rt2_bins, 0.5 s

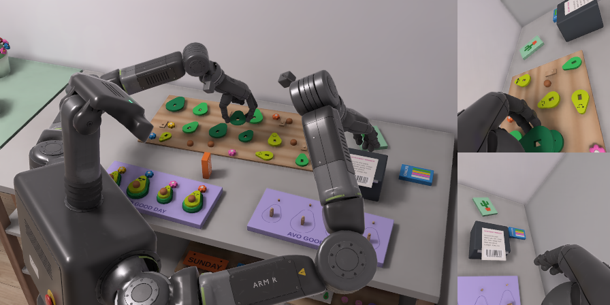R 570 -127 277, 0 0 -100, 100 0 0, 96, tips 15 -12 123, 21 106 124, 4 106 125, -13 107 122, -28 104 102. L 607 317 94, 0 1 -100, -91 42 0, 41, tips 15 -19 124, 24 -75 125, 6 -74 125, -10 -43 56, -22 -42 50. Base. Camera -122 -769 1034, 42 65 -63, 83 -56 -3

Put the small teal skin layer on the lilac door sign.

0 128 128 128 128 128 128 0 128 128 128 128 128 128 128 128 128 128 128 128 128 128 128 97 41 129 128 128 105 185 128 128 128 128 128 128 128 128 128 128 128 128 128 128 128 128 128 128
